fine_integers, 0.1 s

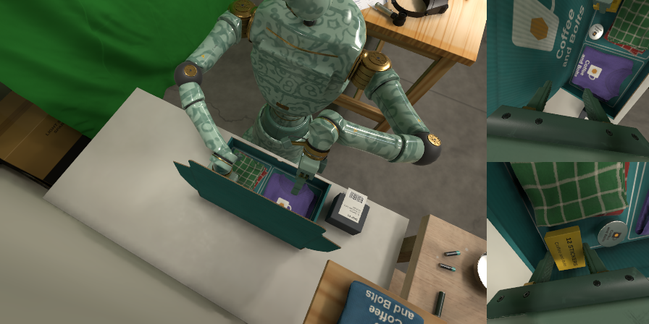R 602 -52 838, 20 0 -98, 0 100 0, 54. L 532 194 1064, 50 1 -87, -86 -10 -50, 60. Base. Camera 856 164 1864, -35 -17 -92, -48 88 2
60195,-5166,83814,-43,29379,-67,5385,53173,19399,106433,-20275,18328,-5360,5962,0,0,0

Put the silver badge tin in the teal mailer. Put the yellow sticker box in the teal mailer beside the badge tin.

60253,-5147,83753,-40,29377,-60,5167,53178,19397,106425,-20289,18317,-5365,5962,5,2,-1
